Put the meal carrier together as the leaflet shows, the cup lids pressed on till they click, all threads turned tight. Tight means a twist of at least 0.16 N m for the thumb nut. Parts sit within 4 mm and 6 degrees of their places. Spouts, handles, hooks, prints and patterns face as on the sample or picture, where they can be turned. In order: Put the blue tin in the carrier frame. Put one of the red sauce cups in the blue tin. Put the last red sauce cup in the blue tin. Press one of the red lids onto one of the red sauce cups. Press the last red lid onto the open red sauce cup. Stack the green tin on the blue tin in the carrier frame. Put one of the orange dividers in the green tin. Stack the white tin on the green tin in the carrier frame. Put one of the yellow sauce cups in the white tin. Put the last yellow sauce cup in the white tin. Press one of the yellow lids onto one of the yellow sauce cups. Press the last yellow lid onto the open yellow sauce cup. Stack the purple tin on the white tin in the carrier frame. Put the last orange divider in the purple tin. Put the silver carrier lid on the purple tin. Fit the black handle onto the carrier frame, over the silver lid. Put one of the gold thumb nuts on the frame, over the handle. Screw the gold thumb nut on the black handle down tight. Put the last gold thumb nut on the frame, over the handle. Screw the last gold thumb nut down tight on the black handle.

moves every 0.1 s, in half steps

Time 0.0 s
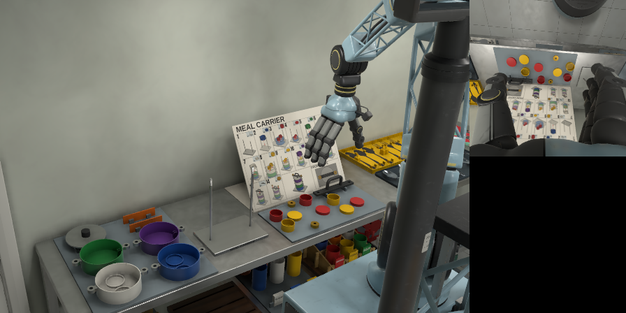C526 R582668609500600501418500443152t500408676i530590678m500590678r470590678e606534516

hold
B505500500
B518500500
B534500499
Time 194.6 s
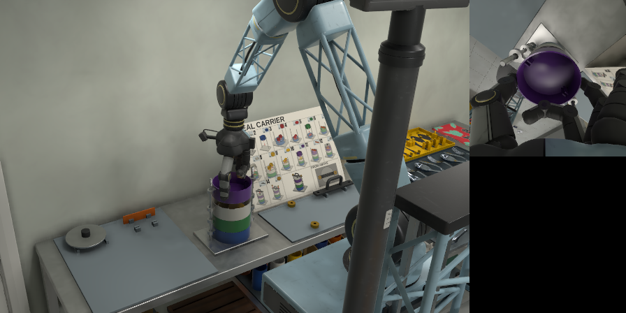C526 R502692595499600497529503596115t500431678i530623658m500569677r470475619e538540524

R500518498
R500512500
hold
hold
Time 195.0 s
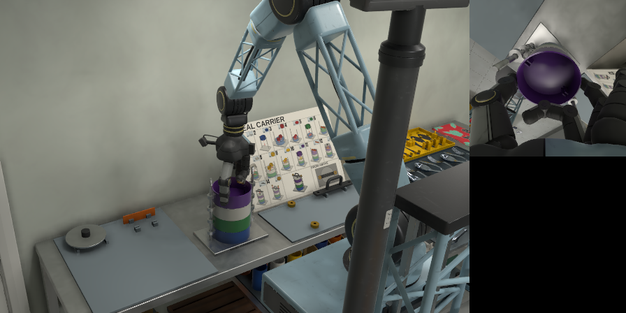C526 R502695595499600497529503596115t500431678i530623658m500569677r470475619e537541526

hold
Rt500486498i500486510m500507500
Rt500481496i500483513m500508500
Rt500477493i500482512m500509500
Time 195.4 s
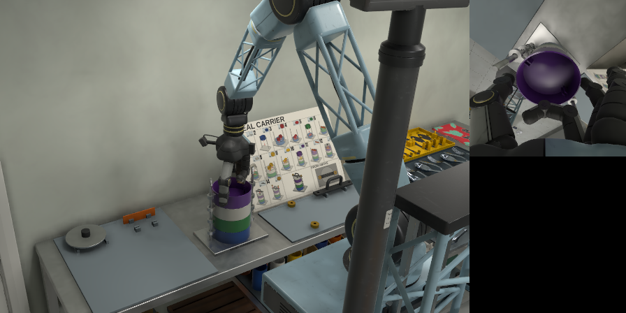C526 R502695595499600497529503596134t500418676i530610668m500575678r470475619e537541526

Rt500486496i500484509m500507500
Rt500497500i500490505m500503500
Rt500506503i500491504
Rt500508503i500492503
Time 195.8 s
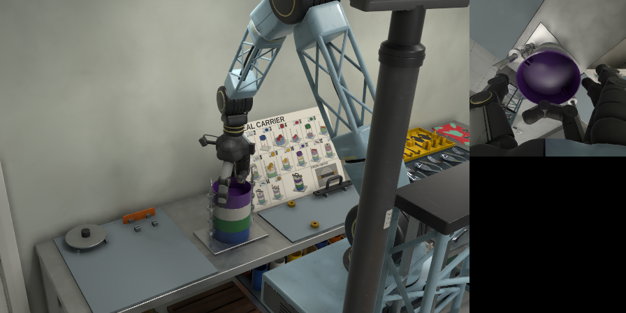C526 R502695595499600497529503596143t500413675i530596676m500579678r470475619e537541526

Rt500507501i500493502m500499500
Rt500505501i500494502
Rt500503500i500494501
Ri500494501
hold
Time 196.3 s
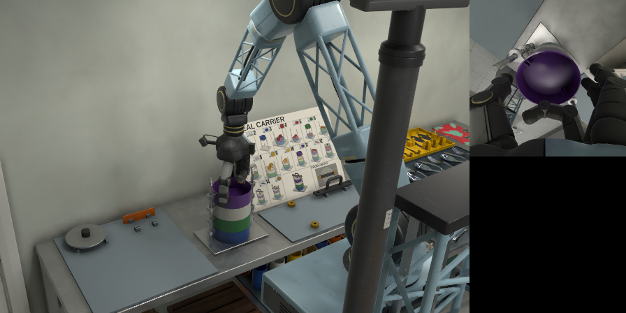C526 R502695595499600497529503596136t500419676i530585678m500579678r470475619e537541526

hold
R500490500t500499500
R500478500
R500462500
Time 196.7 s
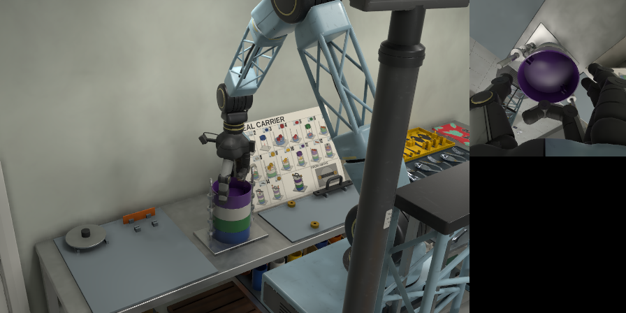C526 R502692595499600497529503596137t500418676i530584678m500579678r470475619e538541525

R500458500
R500462500
R500474498
R500484500
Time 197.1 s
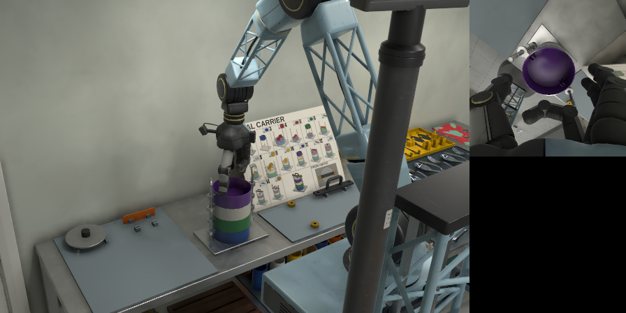C526 R502685595499600498529503596137t500418676i530584678m500579678r470475619e541538521

hold
hold
hold
Rt500523502i500491501m500484502r500505511
Rt500536504i500480505m500480503r500507513
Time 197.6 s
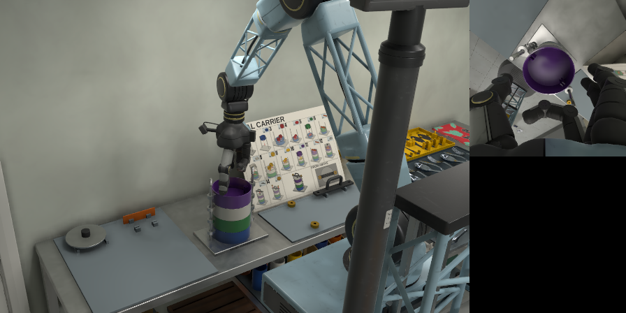C526 R502685595499600497529503596129t500422677i530582679m500575678r470476622e541538521

Rt500536503i500480504m500480503r500507513
Rt500532500i500480503m500480501r500509513
Rt500529498i500480502m500480500r500509512
Rt500527497i500480501m500480499r500510512
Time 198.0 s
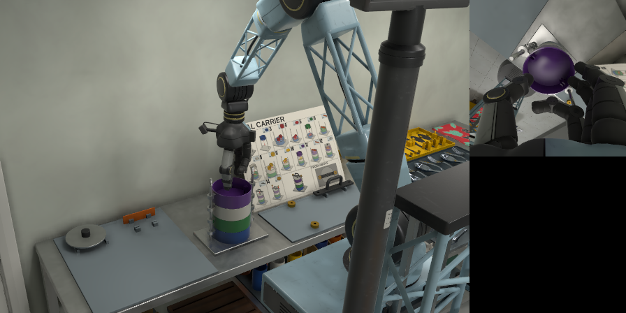C526 R502685595499600497529503596061t500464679i530556683m500548681r470486639e541538521

Rt500524496i500480499m500481498r500511511
Rt500518497i500481498m500483498r500512511
Ri500485497r500513510
Ri500489497m500494499r500510508
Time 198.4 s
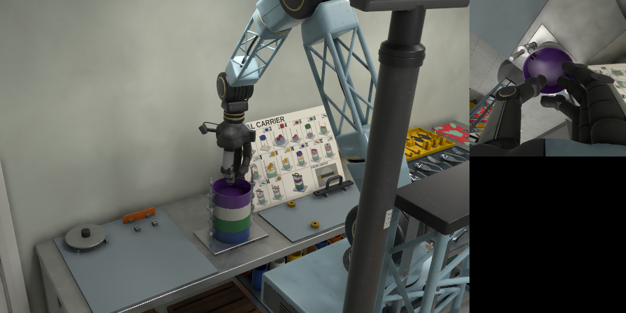C526 R502685595499600497529503596017t500487675i530533682m500527679r470500653e541538521

Ri500492497r500507507
Rr500504506
Rr500504506
Ri500499499r500504505
Rr500504505
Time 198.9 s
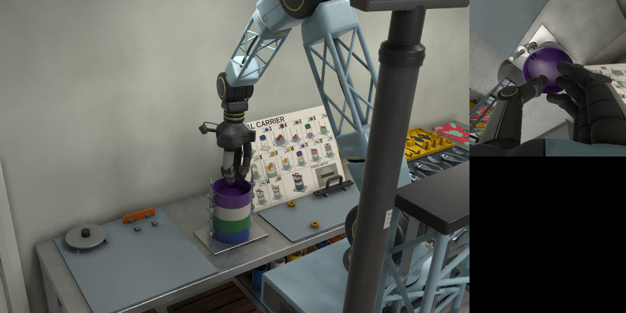C526 R502685595499600497529503596012t500489675i530525678m500525678r470510665e541538521

Rr500504505
Rr500504505
Rr500505505
Rr500505504
Rr500505504
Rr500505504
Rr500505504
Rr500505504
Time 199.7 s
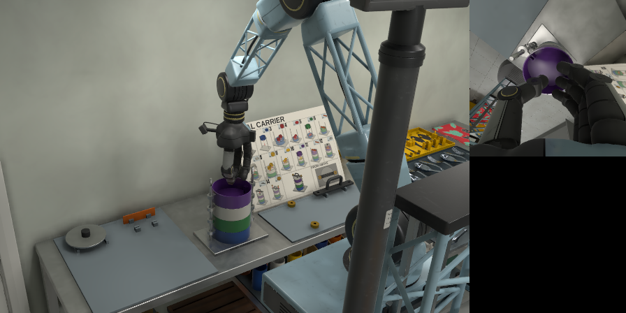C526 R502685595499600497529503596012t500489675i530525678m500525678r470523677e541538521

hold
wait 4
R482498503
R465496506
R441494512
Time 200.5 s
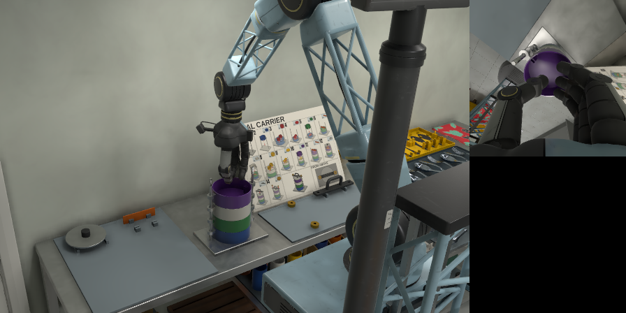C526 R499685596499600497529503596012t500489675i530525678m500525678r470524678e539538521

R429496514
R421502515502494500500
R421514515504488499500
R421524515508478499500
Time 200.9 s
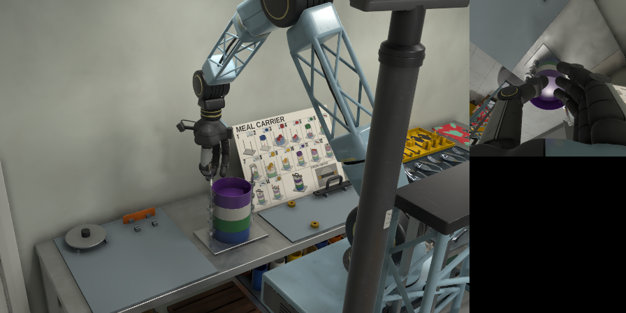C526 R484685598500600498525502597012t500489675i530525678m500525678r470524678e532543524

R421534513512470500500
R419544514516466499500
R421548513516464499500
R421550515516464501500
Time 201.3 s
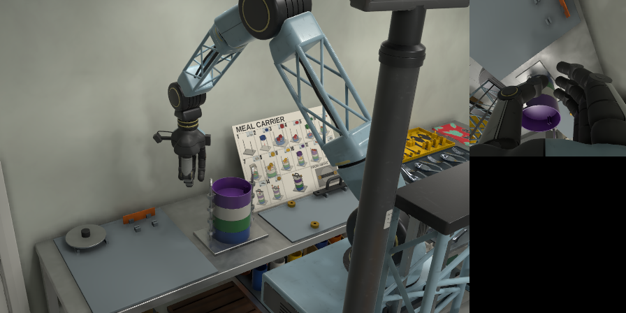C526 R468693601501600507504493600012t500490675i530525678m500525678r470524678e521550526

R423552515516464501500
R423552513517464503500
R421552513517464503500
R423550515515464506500
